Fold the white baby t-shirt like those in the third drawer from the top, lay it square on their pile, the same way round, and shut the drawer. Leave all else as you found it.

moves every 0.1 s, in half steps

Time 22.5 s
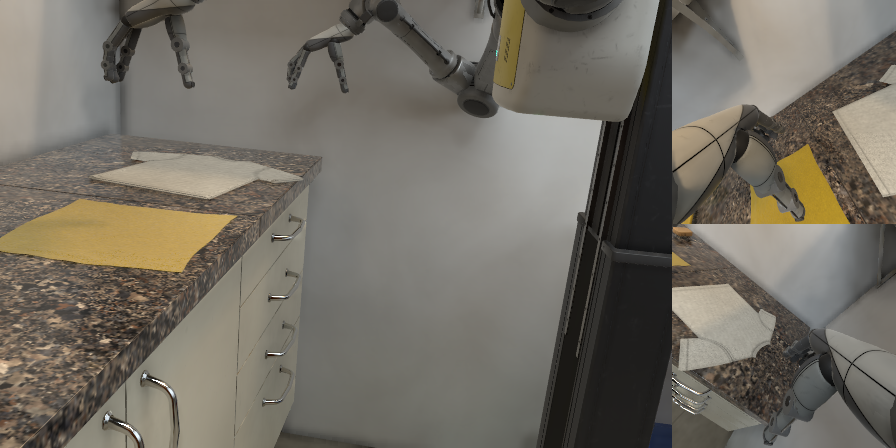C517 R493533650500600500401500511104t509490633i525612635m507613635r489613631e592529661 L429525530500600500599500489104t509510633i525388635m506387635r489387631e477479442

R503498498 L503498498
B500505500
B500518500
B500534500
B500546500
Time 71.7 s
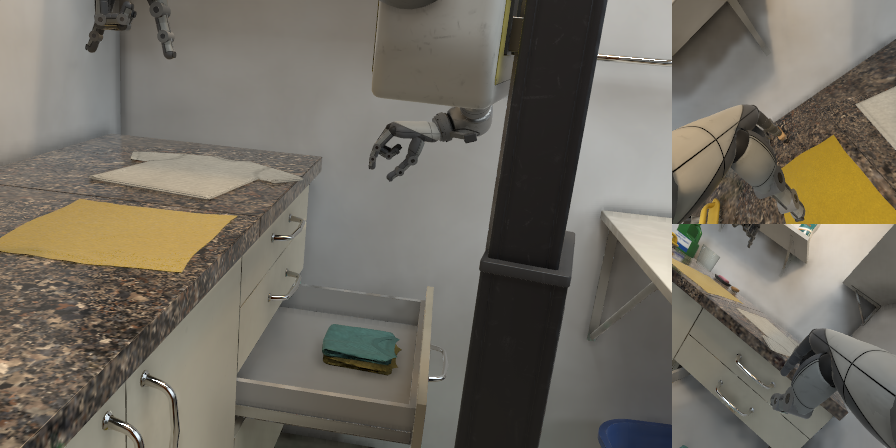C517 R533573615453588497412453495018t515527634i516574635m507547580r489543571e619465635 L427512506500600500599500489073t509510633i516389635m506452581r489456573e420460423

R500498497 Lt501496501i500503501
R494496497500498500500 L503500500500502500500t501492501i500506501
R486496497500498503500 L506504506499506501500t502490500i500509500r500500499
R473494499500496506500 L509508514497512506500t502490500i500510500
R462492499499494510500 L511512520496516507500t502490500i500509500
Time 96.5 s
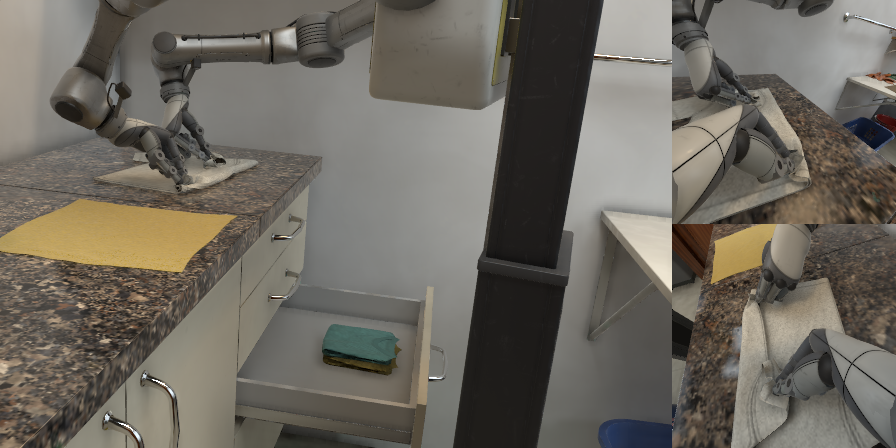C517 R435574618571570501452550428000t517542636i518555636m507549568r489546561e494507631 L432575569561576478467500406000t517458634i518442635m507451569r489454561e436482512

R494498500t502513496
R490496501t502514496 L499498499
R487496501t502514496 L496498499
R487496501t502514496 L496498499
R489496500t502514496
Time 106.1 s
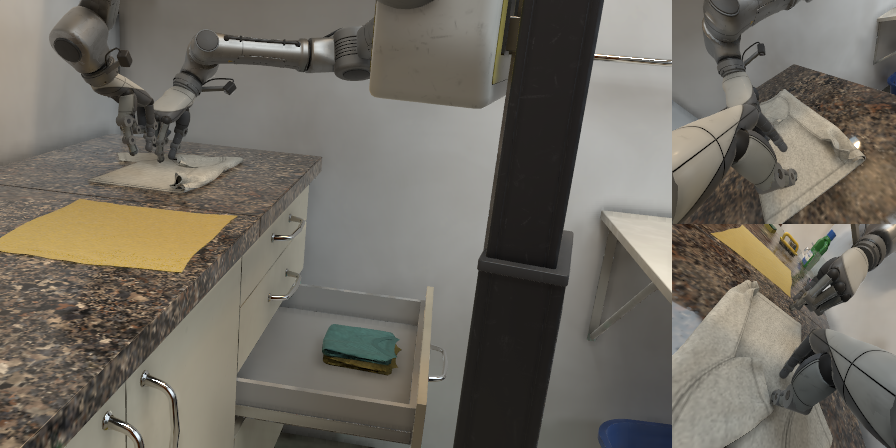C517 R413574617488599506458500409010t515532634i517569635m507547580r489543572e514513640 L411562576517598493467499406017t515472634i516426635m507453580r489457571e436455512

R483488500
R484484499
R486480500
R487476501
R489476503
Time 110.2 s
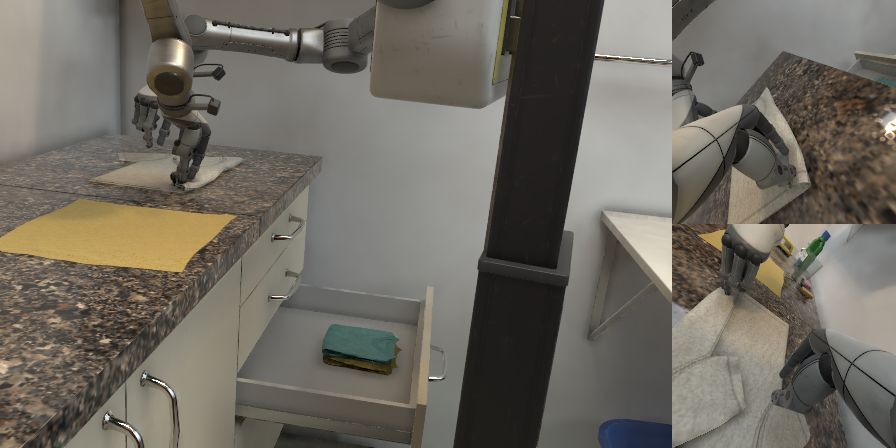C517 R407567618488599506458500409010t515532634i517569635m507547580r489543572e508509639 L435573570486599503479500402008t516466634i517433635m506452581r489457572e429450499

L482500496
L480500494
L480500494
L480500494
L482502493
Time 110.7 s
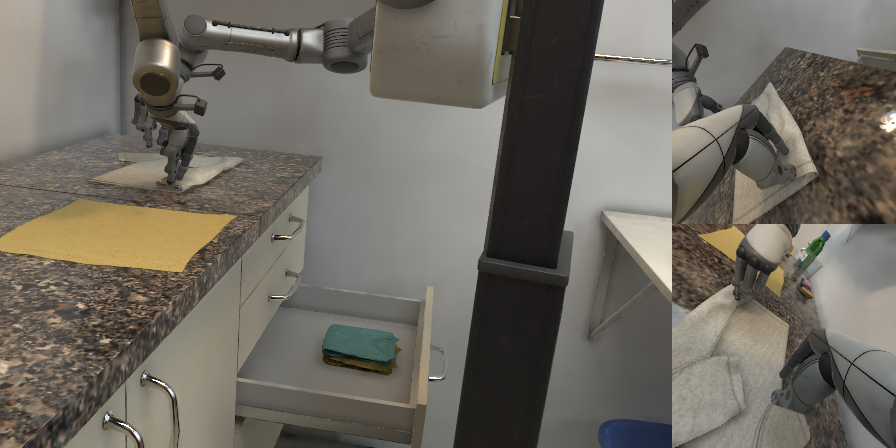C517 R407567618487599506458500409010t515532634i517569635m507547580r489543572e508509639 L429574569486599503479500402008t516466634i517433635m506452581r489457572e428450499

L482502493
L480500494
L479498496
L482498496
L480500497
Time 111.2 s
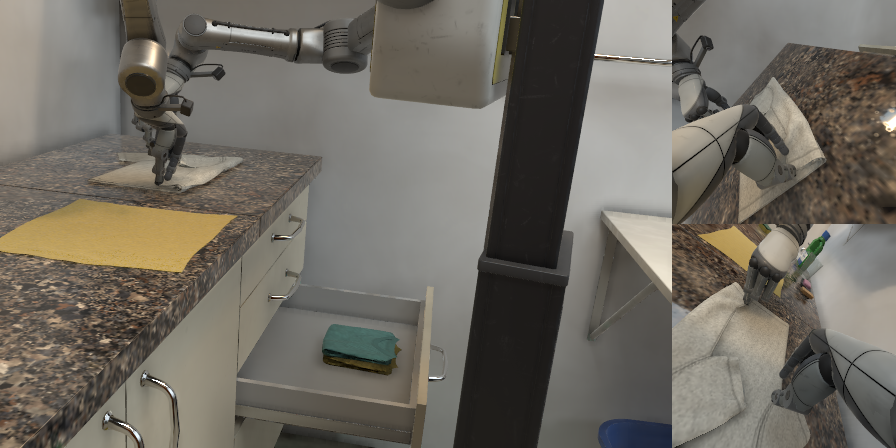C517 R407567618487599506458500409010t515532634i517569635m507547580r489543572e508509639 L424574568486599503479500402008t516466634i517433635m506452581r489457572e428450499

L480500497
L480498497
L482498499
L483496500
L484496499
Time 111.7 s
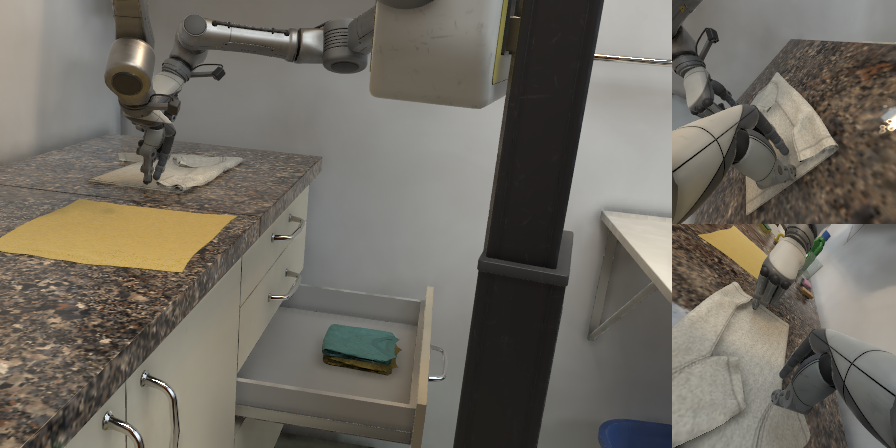C517 R407567618488599506458500409010t515532634i517569635m507547580r489543572e508509639 L418574569486599503479500402008t516466634i517433635m506452581r489457572e429450500

L484492499
L484490501
L484486501
L486484503
L487482501
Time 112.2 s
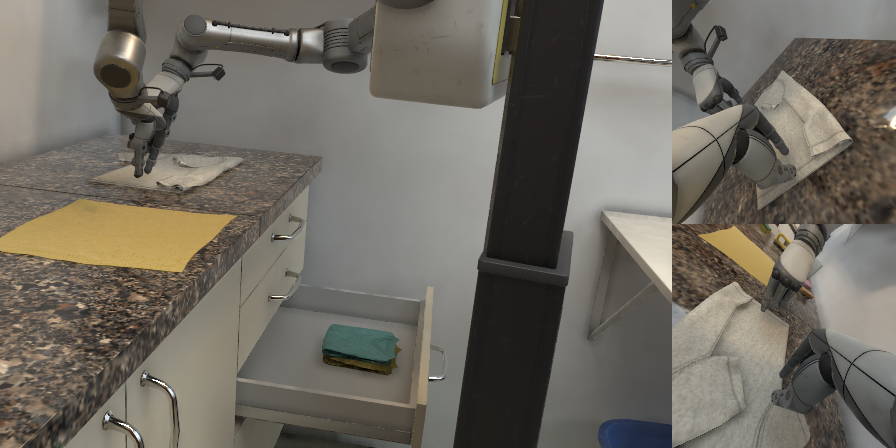C517 R407567618488599506458500409010t515532634i517569635m507547580r489543572e508509639 L414571570486599503479500402008t516466634i517433635m506452581r489457572e430449501

L487480501
L489480503
L492484503
L494488500
L497492500
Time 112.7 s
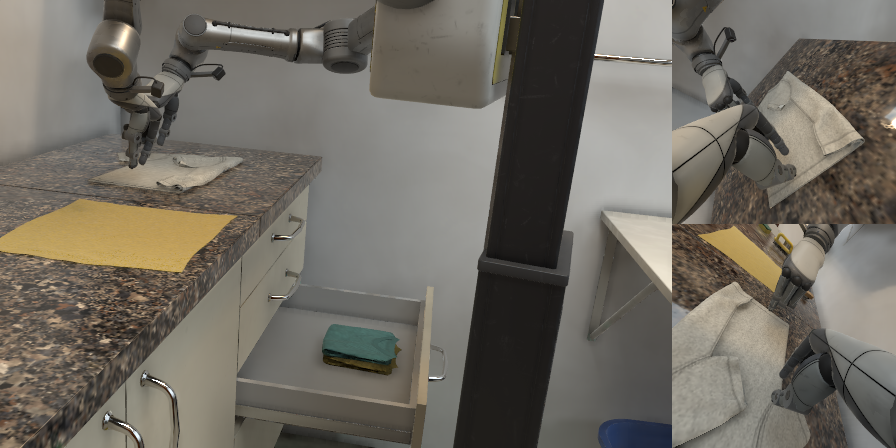C517 R407567618488599506458500409010t515532634i517569635m507547580r489543572e508509639 L411568571486599503479500402008t516466634i517433635m506452581r489457572e431446503

L499494499
hold
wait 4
L501500499
hold
hold
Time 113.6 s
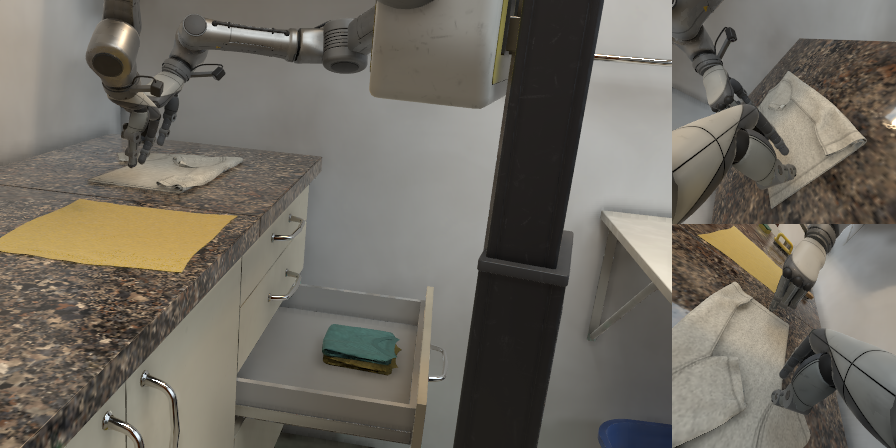C517 R407567618488599506458500409010t515532634i517569635m507547580r489543572e508509639 L411568571486599503479500402008t516466634i517433635m506452581r489457572e432446503

hold
L500496497
Re492498500 Le504506507
hold
R501494499e492508500 L503498497e507508507
Re493514501 Le509508506
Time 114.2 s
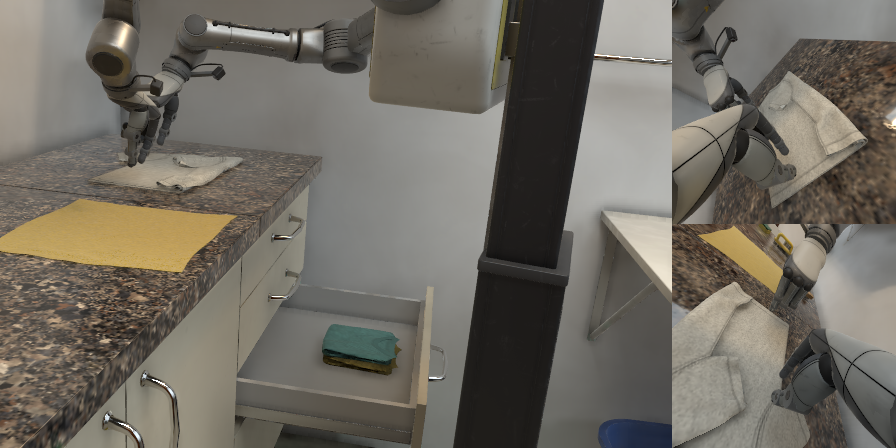C517 R407567618487599506458500409010t515532634i517569635m507547580r489543572e508509640 L411567571486599503479500402008t516466634i517433635m506452581r489457572e432446503

Re493518501 Le510510504
Re493518501 Le510508504
Re492520503 Le511510503
Re493522504 Le514512503
Re493524504 Le516512504
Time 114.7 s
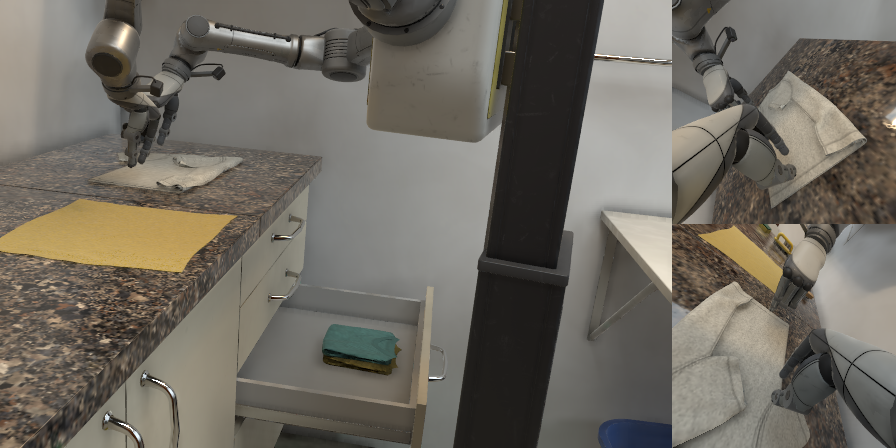C517 R407567618487599506458500409010t515532634i517569635m507547580r489543572e508514642 L411567571486599503479500402008t516466634i517433635m506452581r489457572e435447503

Re492524503 Le516512504
R501496496e490524501 Le516512504
Re490522501 Le516514504
Re492522503 Le517514503
Re492524503 Le517516503
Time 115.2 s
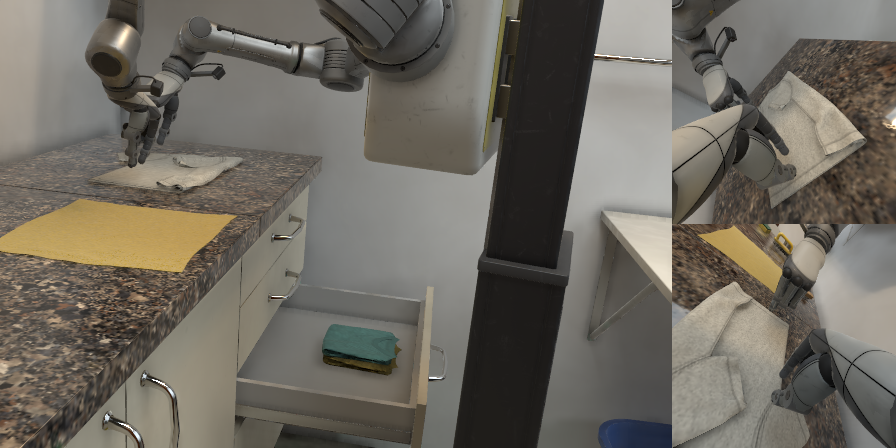C517 R407567618487599506458500409010t515532634i517569635m507547580r489543572e508520644 L411567571486599503479500402008t516466634i517433635m506452581r489457572e439449502

Re490524501 Le517516503
Re492522500 Le517516503
R501498499e492520500 Le514516503
Re490518499 Le511516503
Re492514497 Le510514504
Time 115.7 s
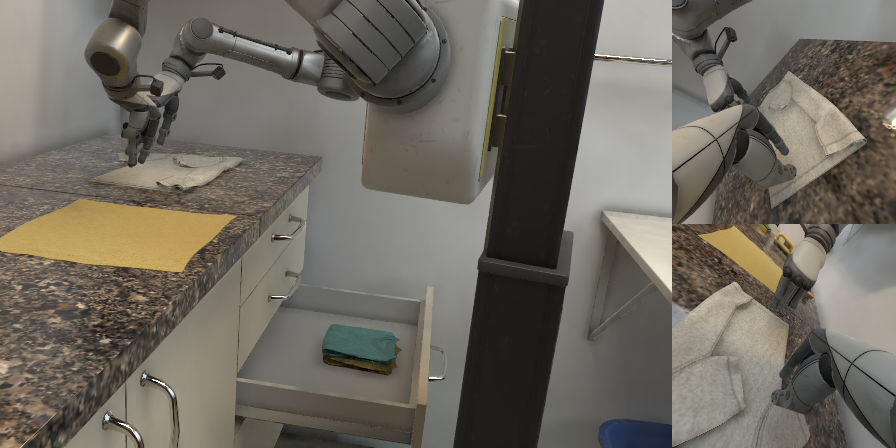C517 R407567618488599506458500409010t515532634i517569635m507547580r489543572e508526645 L411567571486599503479500402008t516466634i517433635m506452581r489457572e443451502

R501500496e492510497 Le507514504
Re492508497
hold
hold
hold
R497498500t500497500i500503500 L499500499499500499500t499503500i499496500
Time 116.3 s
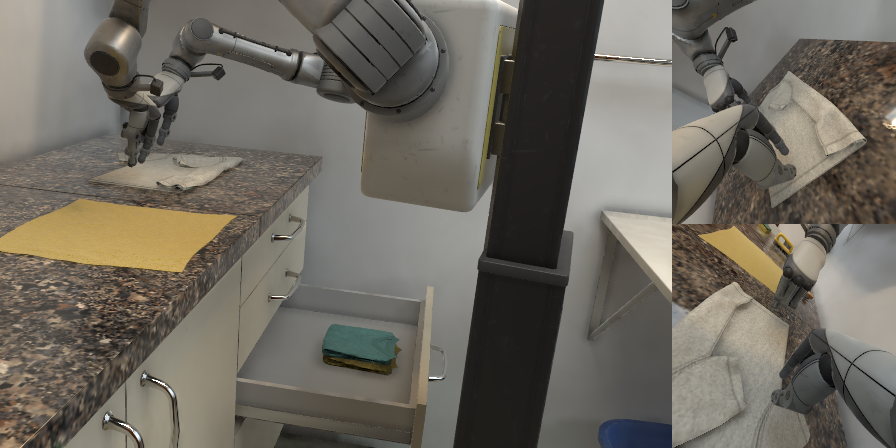C517 R407567618488599506458500409010t515532634i517569635m507547580r489543572e507527645 L411567571486599503479500402008t516466634i517433635m506452581r489457572e445452501

R494498503t499496500i499504500 L494500500500500497500t499505500i499494500
R489498509 L487500501500500494500
R482500513i500502500 L482500501499500490500i500497500
R476500516501502499500i500501500 L477500503497500489500
R475500517500502497500 L473500504497498489500
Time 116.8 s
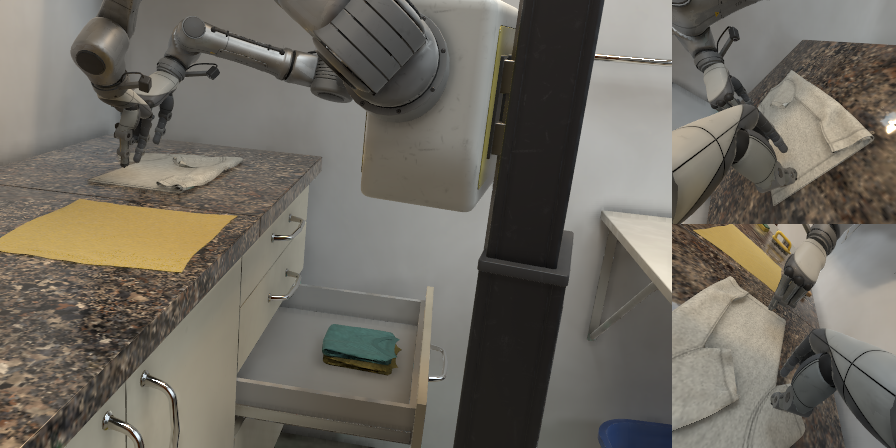C517 R403567621488599506457500410016t515528634i516573635m507547580r489543572e503526643 L407568572493600502479500402015t515471634i516427635m506452581r489457572e443456503

R476500516 L475502506497500486500
R477502517 L476502504497500486500
R479502516 L476502504499500487500
R480502514500502500500 L477504503499500487500
R480502511 L477504503497500486500e476554501
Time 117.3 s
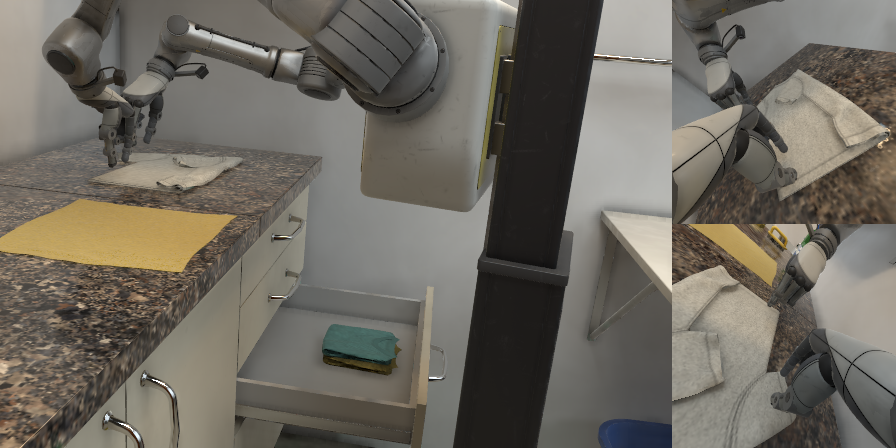C517 R396568626489599505457500410016t515528634i516573635m507547580r489543572e496525638 L400569574506600499479500402015t515471634i517427635m506452581r489457572e440465506

R482504513 L477504503497500486500e476556499
R484506510501500499500 L476506504497498489500e477560506
R484506507 L479508504497500489500
R487508507500502500500 L480508503499500487500
R489510506 L482510501499500490500
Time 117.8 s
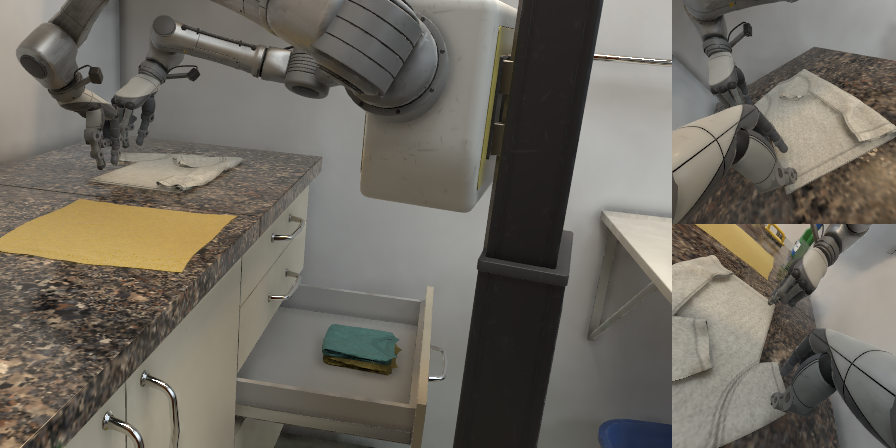C517 R391571629490599504456500410016t515528634i516573635m507547580r489543572e490524634 L394571575518598496479500402015t515471634i517427635m506452581r489457572e435478506

R490514504 L484516501500500494500
R493516501 L487520501
R497512500 L493518499500498500500
R500506500 L499512499
R501502499
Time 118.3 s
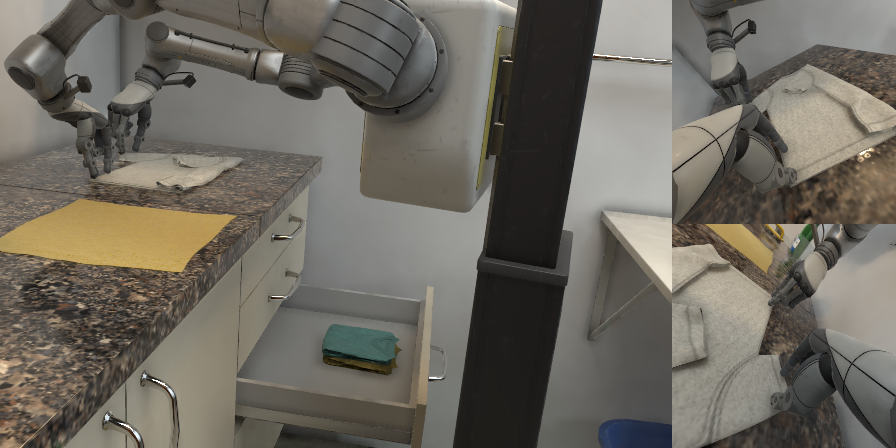C517 R389575631490599505456500410016t515528634i516573635m507547580r489543572e487525631 L391575576521598496480500402015t515471634i517427635m506452581r489457572e433487508

hold
hold
hold
R504500496 L501500496
L503502497
R503500497
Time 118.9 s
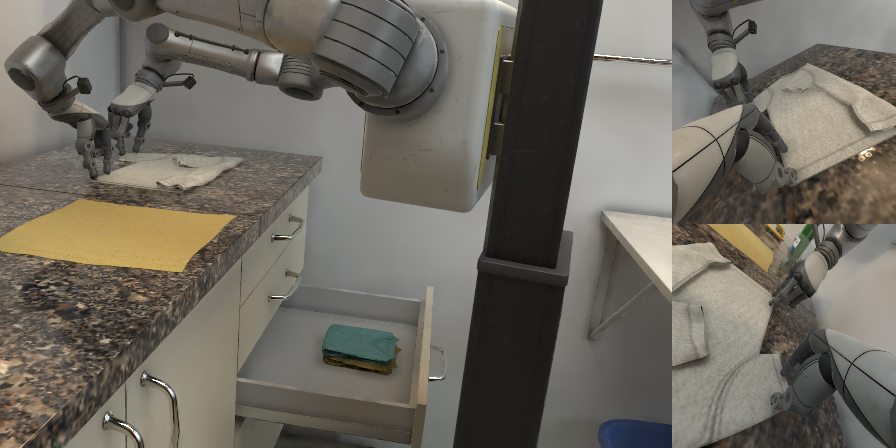C517 R389575631490599505456500410016t515528634i516573635m507547580r489543572e487525631 L391576576520598496480500402015t515471634i517427635m506452581r489457572e433488508

R501500496 L504500496
R501500496
R503500497 L504500496
R503500497 L503502497
L503504497t500501500
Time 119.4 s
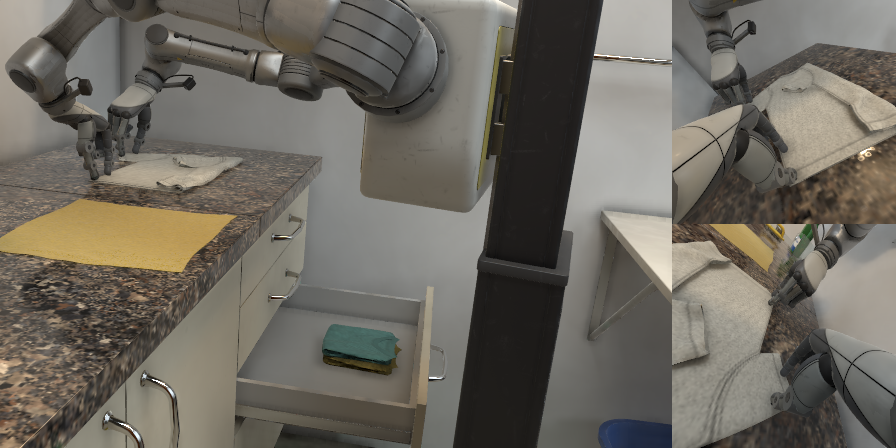C517 R389576631490599505456500410016t515528634i516573635m507547580r489543572e487525630 L391576576520598496480500402015t515471634i517427635m506452581r489457572e433488508

R501500496 L504504496
L504506496
hold
Lt500501500
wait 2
Rt501503500i500498500 Lt500499500
R503500497t501506500i500495500 Lt501496500i500503500
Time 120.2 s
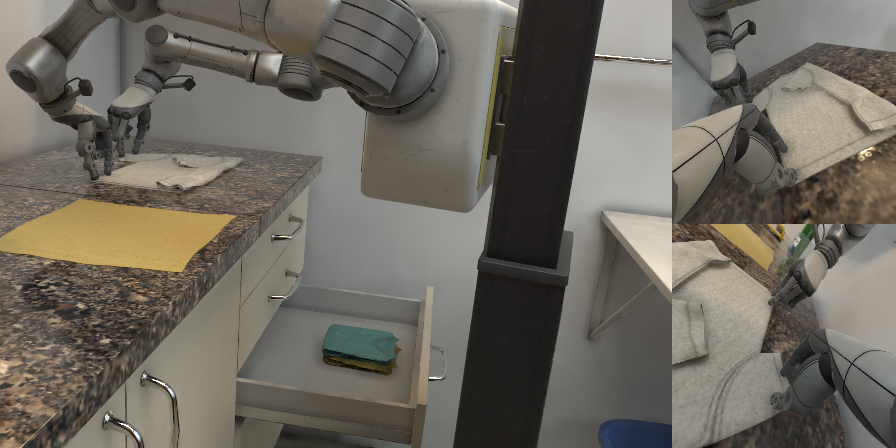C517 R389576631490599505456500410015t515528634i516573635m507547580r489543572e486525630 L391576576520598495480500402016t515472634i517428635m506452581r489457572e433488508

R501502499i500495500 L504504499
R501502499t501505500i500495500 L504506501t501496500i500504500
Rt501505500i501494500 L504506501t501496500i500504500
R503504497t501505500i501494500 L504504501i500503500
Rt501505500i501494500 L504504501t501497500i500504500
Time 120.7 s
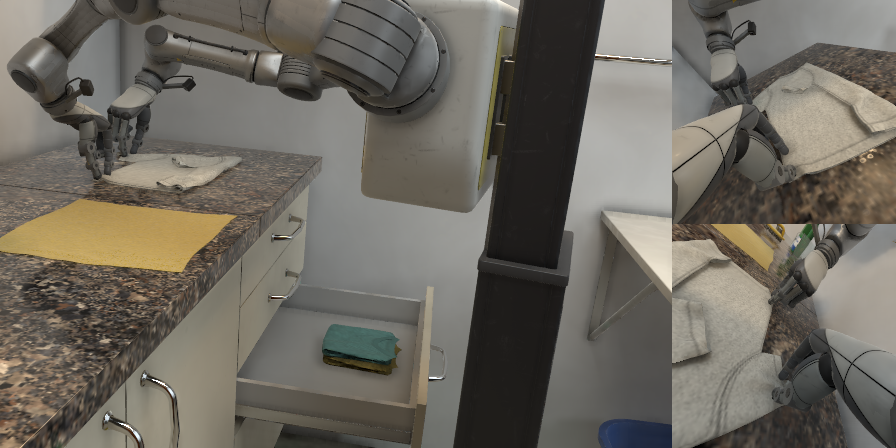C517 R389576631490599505456500410005t516535635i517566636m507547580r489543572e486525630 L392576577520598496480500402009t516467634i517432635m506453581r489457572e434489509

Rt501505500i500494500 L504506501t500497500i500504500
Rt501505500i500494500 L504504501t500497500i500504500
R503506497t501506500i501494500 L504504501t500497500i500504500
Rt501506500i501493499 L504504501t500496500i500504500
Rt501506499i501493498 L504504501i501504500
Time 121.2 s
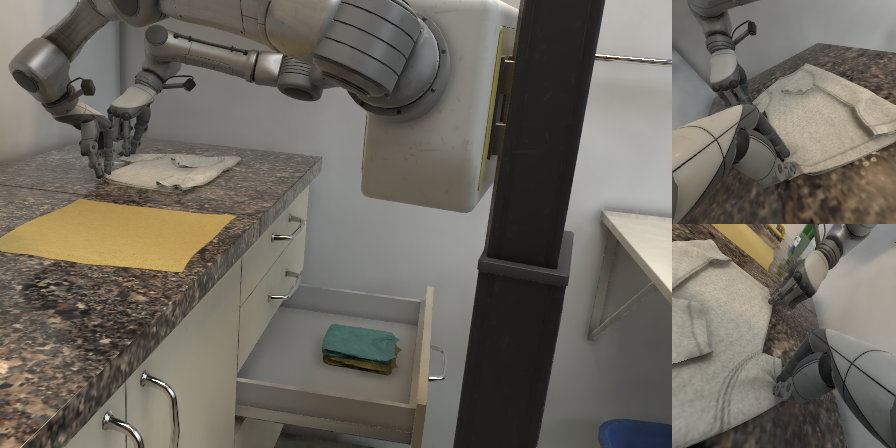C517 R389576631490599505456500410000t517542635i518557636m507547580r489543572e486525630 L392576578520598496480500402001t516463634i517438635m506453581r489457572e434490509

R503506497499500499500t501504499i501496499 L504504501t501496500i501504500
Rt501509497i501492497m500500499r500500499 Lt501496500i501504500
Rt502517494i503485494m500500496r500500497 Li500504500
R503504497t502521492i503480491 Lt500496501i500504500
Rt502521493i503479492m500500496r500500497 Li500505499
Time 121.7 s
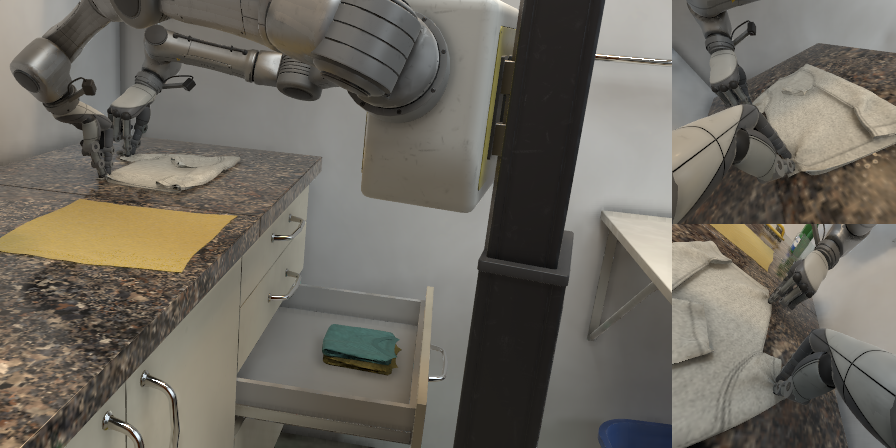C517 R389576631490599504456500410000t517543635i520556636m507547577r489543569e486525630 L392576579520598496480500402000t517459635i518443636m506453581r489457572e434490510

Rt502520493m500500497r500500497 Lt501494500i501506499
Rt502519493m500500497r500500497 Lt501494498
Rt502520492i501480491m500500497r500500497 Lt501487496i502513496m500500498r500500498
R503506497t502520492m500500497r500501497 L503504497t502481493i503519493m500500496r500500497
Rt502520492m500500497r500501497 Lt503478492i504521492r500500497
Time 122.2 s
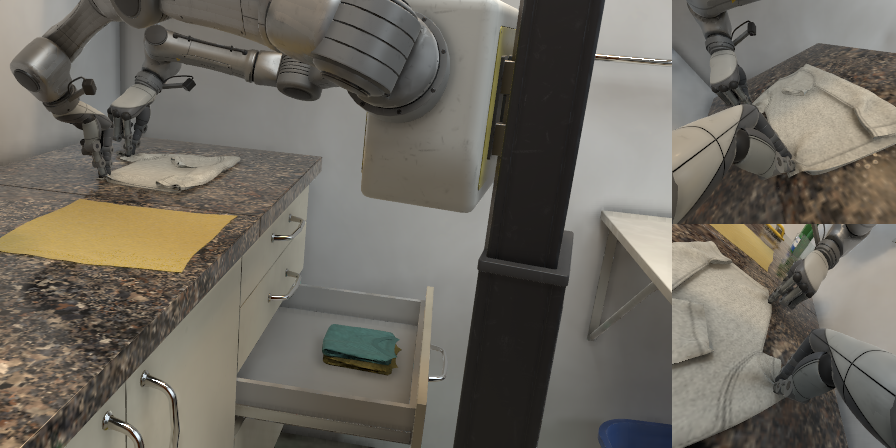C517 R389576631490599504456500410000t517544635i519556636m507547572r489544565e486525629 L392576579520598495480500402000t517459636i518443636m506452579r489456570e434490510

R503504497t502520493m500500497r500501497 Lt503478492m500500497r500500497
Rt502520493m500500497r500501497 Lt503478492m500500497r500500497
Rt502519493m500501498 Lt503478492m500500497r500500497
Rt502519493m500501498r500501499 Lt503478492m500500497r500500497
Rt502519493m500501499r500501499 Lt503478492m501500497r500499497
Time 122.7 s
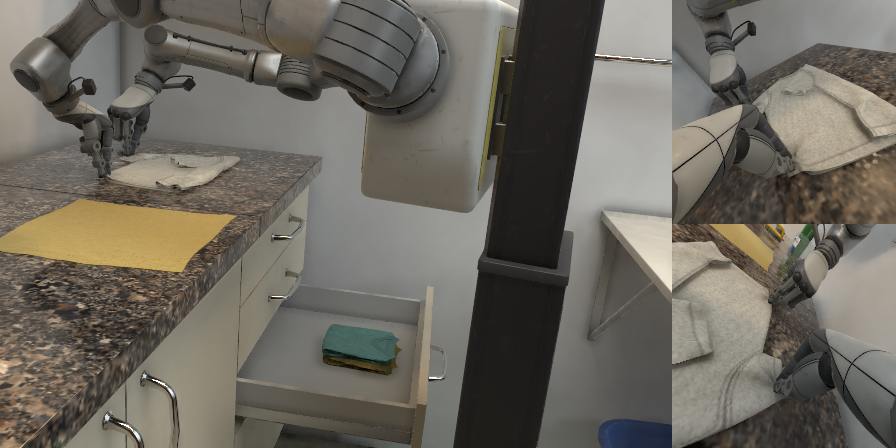C517 R389576631490599504456499410000t518545635i518555636m507548569r489545561e486525629 L392576579520598496480500402000t517458635i518444636m506452574r489456565e434490510

Rt502519493m500501499 Lt503478492m501500497r500499497
Rt502519493 Lt503478492m500500497r500499497
Rt502519493 Lt503478492m500500497
Rt502519493 Lt503478492m500499497r500499498
R503502497t502519493 L503504497501500501500t503478492
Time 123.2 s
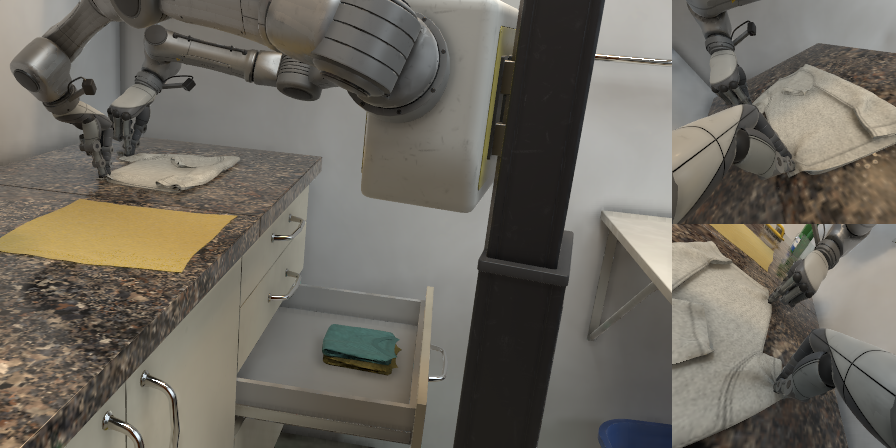C517 R389576631490599504456499410000t518545635i518555636m507549568r489546560e486525629 L392576579520598496480500402000t517458635i518444636m507452569r489455561e434490510

R504498496503500503500t502519493 L503502497501500504500t503478492r500498499
R506494497503500506500t502519493 L504500496501500507500t503478492
R507490499501500507500t502519493 L506498497503500508500t503478492
R507484496500500508500t502519493 L507494496503500511500t503478492
R508482494501500510500t502519493 L508492494504500513500t503478492
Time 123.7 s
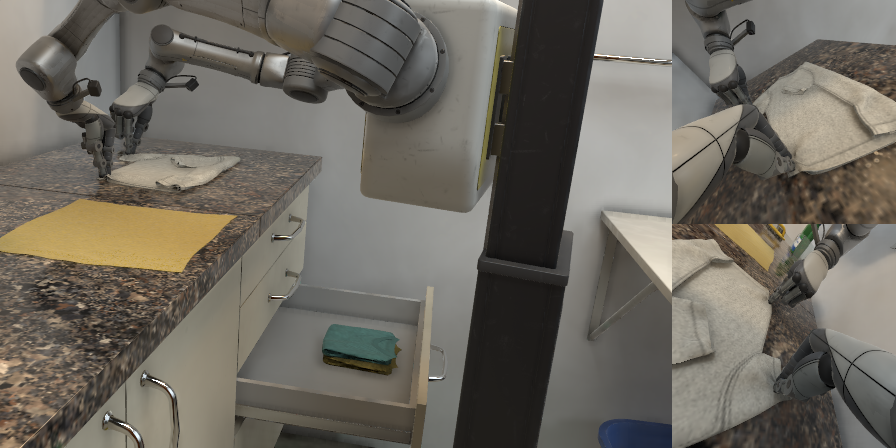C517 R389575631486599506456499410000t518545635i518555635m507549568r489546560e490527633 L392576579514599497480500402000t517458635i518444636m507451568r489453560e435484509

R511480494503500511500t502519493 L508488494504500513500t503478492
R516478496503500511500t502519493 L510488496504500513500t503478492
R517476494501500510500t502519493 L510488496503500514500t503478492
R520474491501500510500t501513496i502488496 L510488496503500514500t503478492
R521472490503500511500t501513496m500499502r500500501 L511484494503500514500t503478492
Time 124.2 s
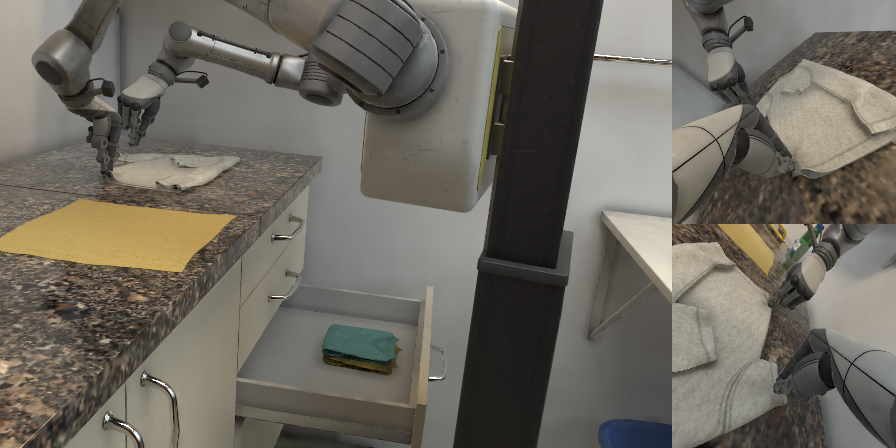C517 R393569630476597508456496410000t518545635i518556636m507549568r489546560e499528639 L394574578502600500480500402000t517458635i518444636m507451568r489453560e437473508

R525470491503500514500t501511496i502490496r500500502 L514484494504500516500t503478492
R528470491501500513500t500502499i500499500m500499504r500499504 L516484493504500516500t503478492
R531468491501498513500t500501499i500501500m500499506r500498506 L516484493503500517500t503478492
R532468490503498514500m500499507r500498506 L516484493503500517500t503478492
R535470490503500514500m500500506r500499505 L517484494504500518500t503478492
